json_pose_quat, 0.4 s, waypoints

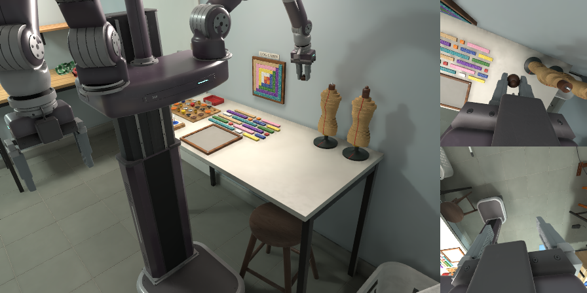R 307 -400 1203, 0 0 -100, 0 -100 0, 94. L 74 697 1063, -3 21 -98, 99 16 1, 27. Base. Camera 888 -491 1514, -67 56 -49, 66 75 -6
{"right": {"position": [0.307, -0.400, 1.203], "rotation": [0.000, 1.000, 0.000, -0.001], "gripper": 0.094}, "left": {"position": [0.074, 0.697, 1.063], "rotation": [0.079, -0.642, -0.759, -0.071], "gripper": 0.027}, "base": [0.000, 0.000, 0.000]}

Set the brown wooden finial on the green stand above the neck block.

{"left": {"position": [0.128, 0.719, 1.085], "rotation": [0.083, -0.489, -0.866, -0.067], "gripper": 0.017}}
